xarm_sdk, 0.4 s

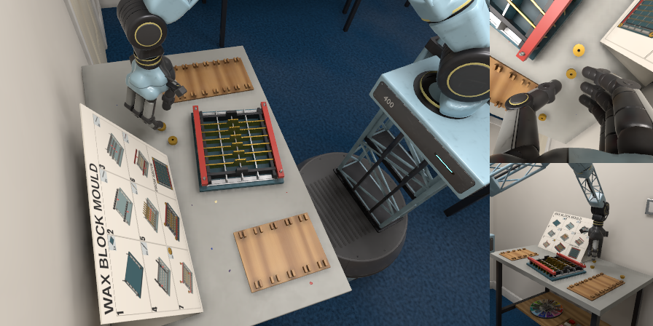R 704 -345 884, 0 0 -100, 91 42 0, 34, tips 0 -30 176, 30 27 178, 0 27 178, -30 27 178. Camera 836 243 1610, -32 -40 -86, -88 46 11
arm.set_servo_cartesian([704.2, -344.8, 884.3, -179.9, -0.4, 115.0])
arm.set_gripper_position(191)
arm.move_thumb(0.0, -30.2, 175.8)
arm.move_index(30.3, 27.2, 177.9)
arm.move_middle(0.0, 27.4, 177.8)
arm.move_ring(-30.3, 27.4, 177.9)

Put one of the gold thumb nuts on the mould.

arm.set_servo_cartesian([704.3, -346.3, 853.6, -179.8, -0.2, 114.7])
arm.set_gripper_position(190)
arm.move_thumb(0.0, -30.5, 175.4)
arm.move_middle(0.0, 27.5, 177.7)
arm.move_ring(-30.3, 27.4, 177.8)
